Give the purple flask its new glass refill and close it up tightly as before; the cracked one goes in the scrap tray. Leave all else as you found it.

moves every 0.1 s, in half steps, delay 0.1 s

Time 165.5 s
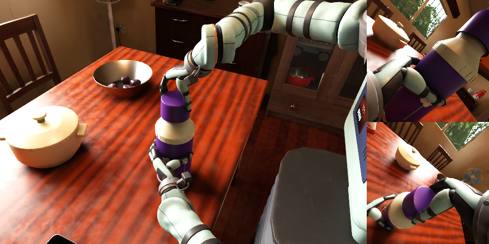C539 R498599391499600499432501574070t512496605i517579606m503579606e557558438 L498639388544497590590500456080t513511602i518402599m504401601e536620280

R504502491502550497500e443310431 Le499498504
R505502496499540497500e457286395
R503500502499540497500e470328375
R501498503498540499500e480386379
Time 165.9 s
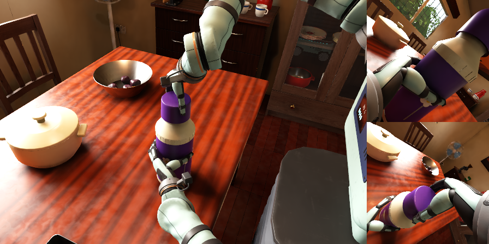C539 R498600390500600500466500594070t512497605i517580605m503579605e545521422 L498639388544497590590501456080t513511602i518402599m504401601e537620280

R499498502498532499500t501514502i500486501m500492500e487436407
R502498501500518500500t500502500i500498500m500499500
Rt500499500i500501500m500501500
Rt500499500i499502500m500502500
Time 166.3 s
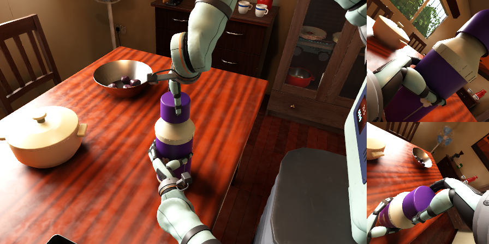C539 R498600391500600500484500599072t512495605i518580605m503580606e542505403 L498639388544497590590500456080t513511602i518402599m504401601e536620280

Rt500499500i499502500m500502500
Rt500499500i499502500m500503500
Rt500494497i500508498m500510499
Rt500489494i501510497m500511498
Rt501490495
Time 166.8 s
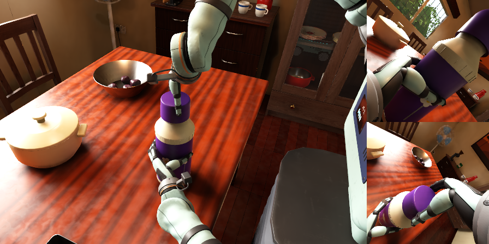C539 R498600391500600500484500599080t512492604i517585605m503585605e542505403 L498639388544497590590500456080t513511602i518402599m504401601e536620280

Rt501496498
R500498500500484500500t501501501
R500498500500442500500
R503498499500408500500t500501501
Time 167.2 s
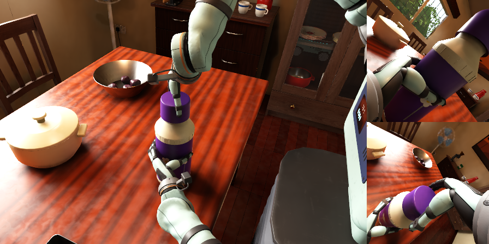C539 R498600391500600500479500598081t513484600i518593602m503593604e543505404 L498639388544497590590500456080t513511602i518402599m504401601e536620280

R504496501500398500500
R504496501500396500500
R503498499497396501500 Li500523506m499520503
R503498499497396501500e569530584
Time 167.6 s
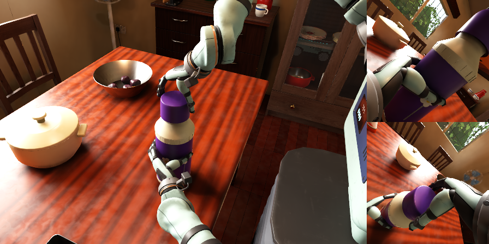C539 R498600391501600501419500558081t513485601i518593602m503593604e552508422 L498639388544497590590500456080t513511602i518402599m504401601e536620280

R503496499500394500500
R501498498500400500500e541498529
R501498498497416501500
R501498496497426501500e481444449
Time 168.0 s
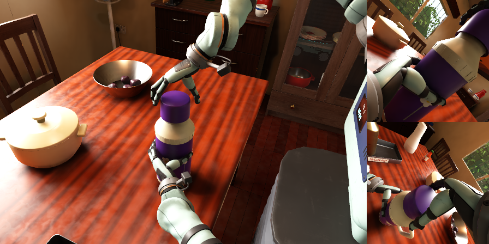C539 R499600391501600501401501484081t513485601i518593602m503593604e564511435 L498639388544497590590500456080t513511602i518402599m503401601e537620280

R495496497498436503500e453418401
R494490501501452503500e463448425
R503492499501464498500e483488472
R506498499499470497500e490504493
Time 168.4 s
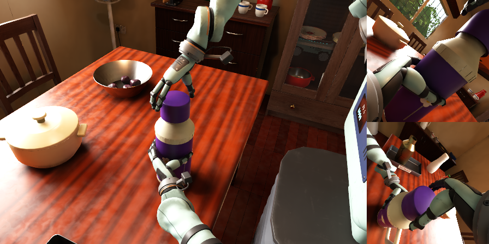C539 R498599391499600500420499440081t513485601i518593602m503593604e559499422 L498639388544497590590500456080t513511602i518402599m503401601e537620280

R504498501500470500500
R503498499500470500500
R501498498500470500500e488512499
R501498496500452500500e488526511
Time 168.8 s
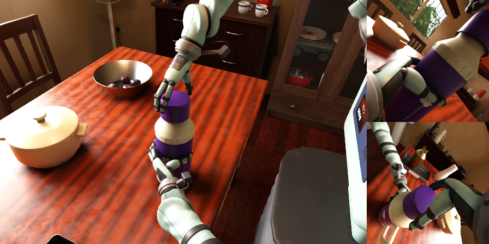C539 R498600391500600500436500423081t513485601i518593602m503593604e557500420 L498639388544497590590500456080t513511602i518402599m503401601e537620280

R501496496500422500500e481546521
R501498498500402500500e476564525
R502498501500396500500e468576519
R503498502501396498500t500505503i500494503m500495502
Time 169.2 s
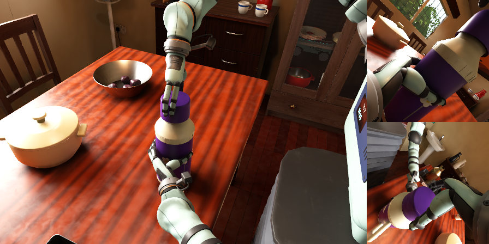C539 R498599390500600500486500401081t513485601i518593602m503593604e553509424 L498639388544497590590500456080t513511602i518402599m503401601e537620280

R503498499503398499500
R503498495500420500500t500506502m500495501
R503496495500462500500t500505501i500496501m500495500
Rt500503501i500495501m500495500
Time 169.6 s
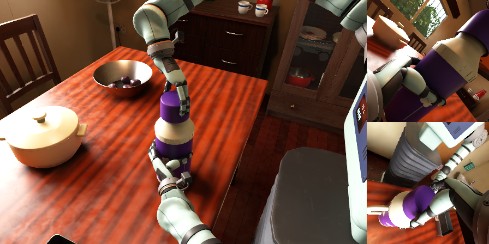C539 R498600391500600500555500416081t513490603i518588605m503589605e544519419 L498639388544497590590500456080t513511602i518402599m503401601e537620280

R504498501501498498500t500501500i500495500m500495500
Rt500502501i500495500m500494500
Rt500507500i500496500m500495500
Ri500501500m500495500
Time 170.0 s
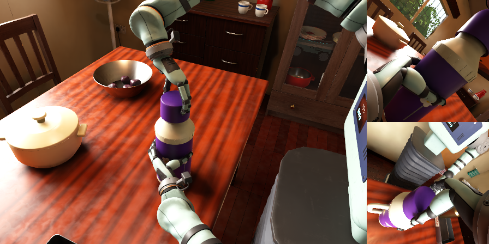C539 R498600391500600500559500419077t513493604i518582605m503582605e543519418 L498639388544497590590500456080t513511602i518402598m503401601e537620280

Rt499504501i500497501m500498501 Lt500456499m500520503
R501496498500524500500t499513502i500488501m500494500
R501496498502566501500t500524502i500481501m500490500
R503498499501596503500t501529501i499480500m500489499
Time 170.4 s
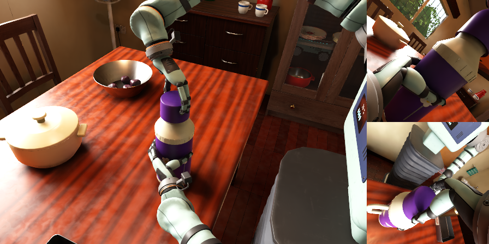C539 R498600390500600500553500415072t513496605i518581606m503581605e544519419 L498639388544497590590500456080t513511602i518402598m503401601e537620280

R503498499499604502500t502529500i499480500
R503498499500606500500t502528500m500489499
R501498498500606500500
R501498498499606502500
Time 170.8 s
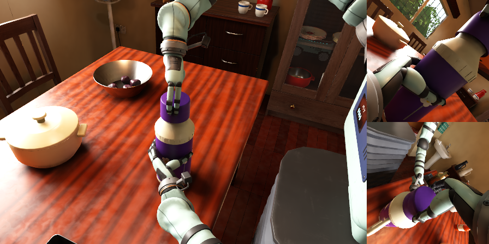C539 R498600391500600501480501402069t512498605i519580606m503580605e556512429 L498639388544497590590500456080t513511603i518402598m503401601e536620280

R501498498500606500500
R501496498500604500500
R502496497502604501500
R499496497502604501500e472462433
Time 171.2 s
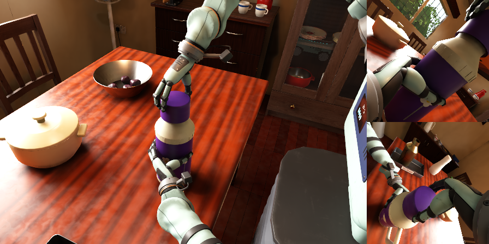C539 R498600391500600499415500447069t512498605i519580606m503580605e560501424 L498639388544497590590500456080t513511603i518402598m503401601e536620280

R499496497502604501500e471482447
R501496498502604501500e470502466
R501498498500604500500t503528500i498480500e467518478
R501498498500604500500e460530481
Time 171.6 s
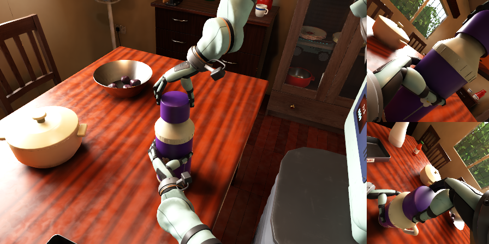C539 R498600391500600500403500523069t512498605i519579606m503580605e554496414 L498639388544497590590500456080t513511603i518402598m503401601e536620280

R502498497501604498500e455526463
R502498497501604498500
R502498497500604500500
R501498496500582500500t501514501i499490501m500495500
